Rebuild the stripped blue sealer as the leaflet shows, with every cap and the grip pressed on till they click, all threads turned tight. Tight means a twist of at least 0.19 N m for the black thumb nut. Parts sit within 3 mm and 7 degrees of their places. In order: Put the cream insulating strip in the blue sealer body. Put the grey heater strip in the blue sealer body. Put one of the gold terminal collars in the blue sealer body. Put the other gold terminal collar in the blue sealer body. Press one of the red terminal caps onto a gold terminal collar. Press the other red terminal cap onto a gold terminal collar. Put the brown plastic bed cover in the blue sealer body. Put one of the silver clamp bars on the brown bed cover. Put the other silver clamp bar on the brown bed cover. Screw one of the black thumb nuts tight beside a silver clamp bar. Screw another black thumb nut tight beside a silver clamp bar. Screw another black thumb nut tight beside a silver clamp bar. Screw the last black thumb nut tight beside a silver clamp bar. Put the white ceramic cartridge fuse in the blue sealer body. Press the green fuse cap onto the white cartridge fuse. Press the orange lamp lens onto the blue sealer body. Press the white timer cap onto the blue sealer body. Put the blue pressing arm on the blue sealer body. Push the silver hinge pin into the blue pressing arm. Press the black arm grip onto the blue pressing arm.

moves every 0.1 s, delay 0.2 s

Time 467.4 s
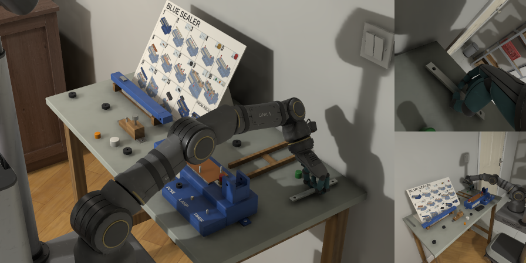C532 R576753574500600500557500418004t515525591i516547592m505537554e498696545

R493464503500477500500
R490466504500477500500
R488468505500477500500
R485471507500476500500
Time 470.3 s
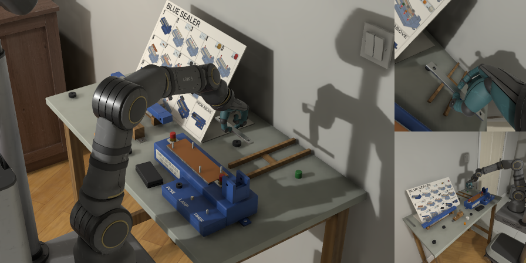C532 R525724600500600500583500555004t515525591i516547592m505538552e465657519

B475501500
R498498498 B462502500
B457502500
B461502500
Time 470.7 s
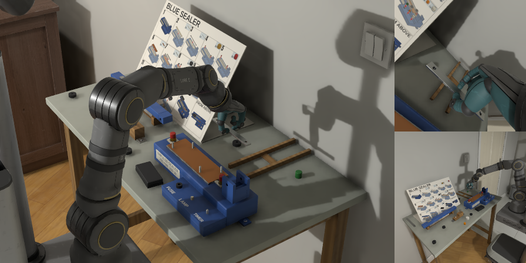C532 R522725598499600499583501555004t515525591i516547592m505538552e461657517

B474502501
R502500500500500500500
hold
hold
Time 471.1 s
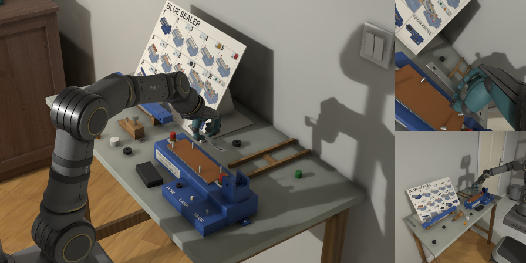C532 R507724589500600500583500555004t515525591i516547592m505538552e447657509

R500499499
hold
hold
R501510499
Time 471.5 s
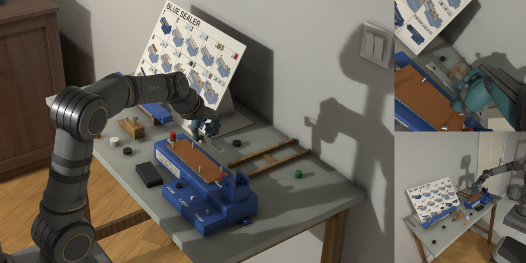C532 R507724590500600500583500555004t515525591i516547592m505538552e446657509

R502520499
R502526499
R501523499
R501515499
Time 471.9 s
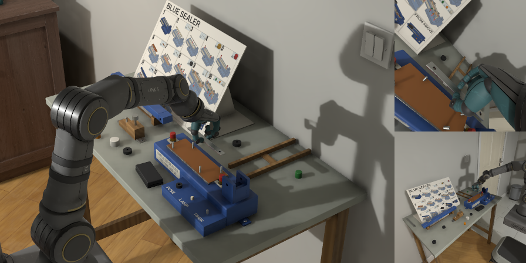C532 R507727590500600500583500556004t515525591i516547592m505538552e447657510

hold
hold
hold
hold
